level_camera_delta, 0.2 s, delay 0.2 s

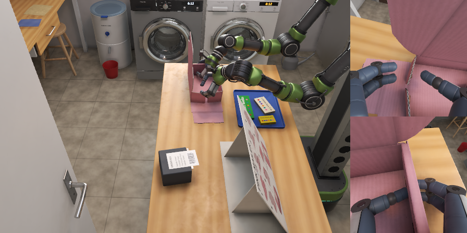R 109 1016 1393, -66 74 11, 8 -8 99, 3, tips 0 -7 124, 12 13 130, -12 14 129. L 120 932 1152, -67 74 1, -7 -7 100, 40, tips 0 29 129, 12 -28 130, -12 -28 130. Base. Camera 1025, 0 69 72, 100 0 0

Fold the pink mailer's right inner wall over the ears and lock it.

R502504528499501500497t500507496i500488494m500492496 L500495487507478468499t500500500i500500501m500500500
